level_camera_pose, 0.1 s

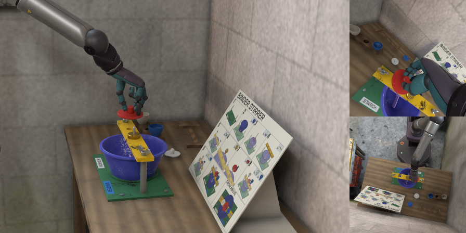R -115 546 1692, 0 100 0, 93 0 38, 16, tips 15 32 124, 24 63 125, 6 63 126, -10 43 56, -22 42 51. Base. Camera 746, 1 32 95, 100 -4 0
R471637673500600500593500538016t500500500i500500500m500500500r500500500l500500500 B500500500

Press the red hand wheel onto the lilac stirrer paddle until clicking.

R475636660500600500596500529001t502524491i498490497m500487494l501499501
